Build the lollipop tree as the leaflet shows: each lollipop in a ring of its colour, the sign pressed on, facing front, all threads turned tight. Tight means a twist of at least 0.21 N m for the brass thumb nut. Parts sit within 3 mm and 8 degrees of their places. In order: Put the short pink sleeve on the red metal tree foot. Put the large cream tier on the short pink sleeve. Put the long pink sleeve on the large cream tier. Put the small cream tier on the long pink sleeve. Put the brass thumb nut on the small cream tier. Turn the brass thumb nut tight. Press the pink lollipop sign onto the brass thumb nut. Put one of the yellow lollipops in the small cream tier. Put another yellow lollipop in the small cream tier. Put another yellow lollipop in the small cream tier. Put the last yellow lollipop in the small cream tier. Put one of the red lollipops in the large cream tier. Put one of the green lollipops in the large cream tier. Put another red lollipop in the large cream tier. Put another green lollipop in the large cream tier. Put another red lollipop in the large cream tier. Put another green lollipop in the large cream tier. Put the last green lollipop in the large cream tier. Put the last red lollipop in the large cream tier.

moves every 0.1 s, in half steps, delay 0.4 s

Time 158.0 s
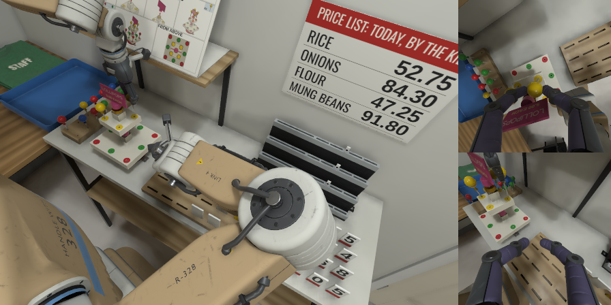C551 R478634369480564574597500526017t500483646i500517646e527561282 L445626405501599515561512421021t500519645i500482646e390547383

hold
hold
L499498497
hold
hold
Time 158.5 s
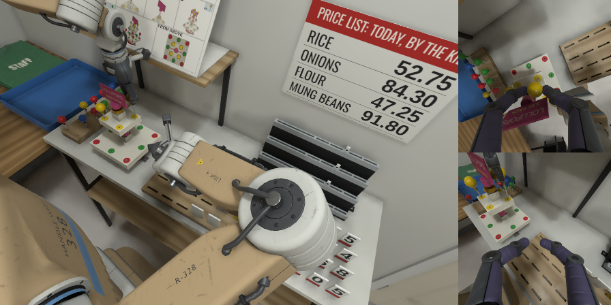C551 R478634369480564574597500526017t500483646i500517646e527561282 L445625405501599515561512421021t500519645i500482646e390547384

hold
hold
L496498498
hold
L496498498
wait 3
L498500499500500504500
L498502499499500506500
L499504497499500506500
L496504498
L496504498
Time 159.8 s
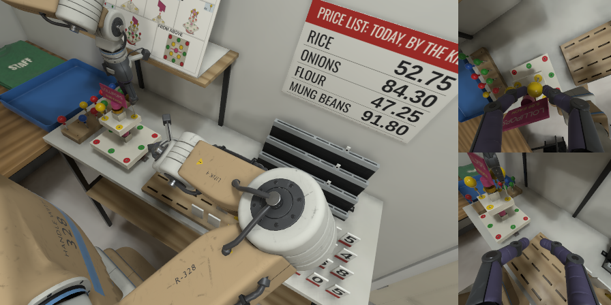C551 R478634369480564574597500526017t500483646i500517646e527561282 L445626405501599515561512421021t500519645i500482646e390547384

L496502498
L497502496
L497502496
L499504497
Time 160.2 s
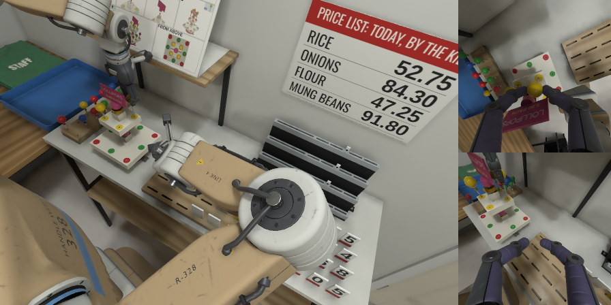C551 R479634369480564574597500526017t500483646i500517646e527561282 L445627405497599515560513421021t500519645i500482646e393547383

L498506499
L498508499
L496510498
L497510496
